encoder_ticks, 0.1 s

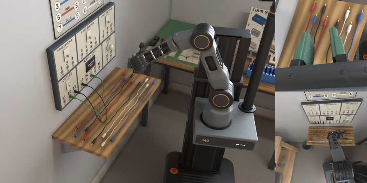R joints 96 18 111 -68 54 -57, -128 -447 197, -78 -18 -60, -16 98 -9, 30. Torso joints 466. Base. Camera 1388 -236 1213, -78 -10 -62, -15 99 3
3138,2254,3315,1270,2667,1398,30,466,0,0,2048

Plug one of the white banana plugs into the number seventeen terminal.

3179,2261,3322,1272,2709,1447,30,466,0,0,2048
